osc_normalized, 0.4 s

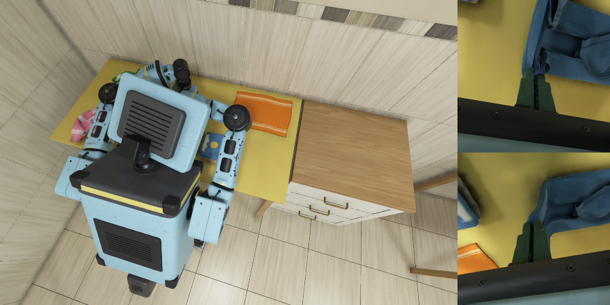R 451 48 939, 27 0 -96, 1 100 0, 3. L 561 45 938, -15 0 -99, 1 100 0, 3. Base. Camera -31 -341 1787, 41 12 -90, 26 -96 -1

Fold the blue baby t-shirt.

[0.000, 0.000, 0.000, 0.000, 0.000, 0.000, 1.00, 0.000, 0.000, 0.000, 0.000, 0.000, 0.000, 1.00, 0.000, 0.107, -0.001]
